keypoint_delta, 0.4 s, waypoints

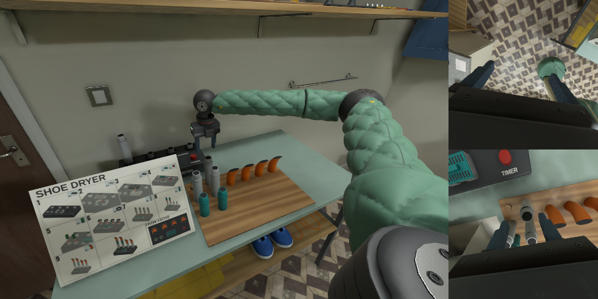R -79 444 707, -5 99 9, 90 0 44, 59. L -835 121 -109, 0 100 0, 81 0 58, 110. Base. Head -35 33. Camera 660, 0 54 84, 100 0 0

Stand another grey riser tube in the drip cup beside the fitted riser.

R507572499501501499501501499 L499500500500501501500501501 B500500500 E500500
